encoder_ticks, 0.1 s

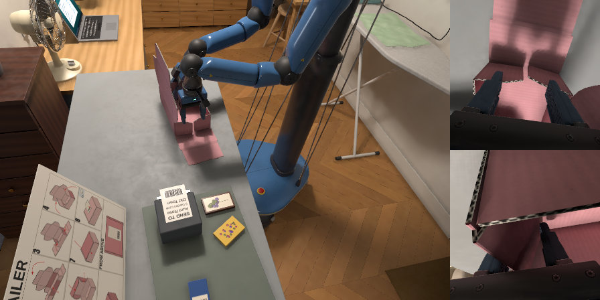R joints -20 -2 89 -10 -57 18, 515 -89 39, 52 4 -85, -8 100 0, 45. L joints -12 8 91 0 -99 -73, 475 128 83, 0 0 -100, 100 8 0, 66. Torso joints 831. Base. Camera 649 909 833, -25 -60 -76, -95 30 7
1819,2029,3061,1939,1395,2257,45,1907,2139,3087,2049,918,1219,66,831,0,0,2048

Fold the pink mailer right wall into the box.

1821,2010,3057,1915,1467,2273,4,1908,2140,3072,2048,932,1218,66,830,0,0,2048
